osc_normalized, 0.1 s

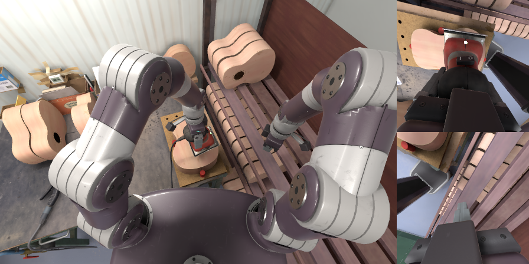R 332 -258 1019, 1 0 -100, 86 -50 1, 0. L 378 23 1016, -3 -1 -100, -94 -34 3, 79. Base. Camera 11 0 1660, 52 1 -86, 2 -100 0

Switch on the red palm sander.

[0.001, 0.002, 0.000, 0.000, 0.000, 0.000, 0.99, 0.000, 0.003, 0.000, 0.000, 0.000, 0.000, -0.48, 0.000, 0.000, 0.000]
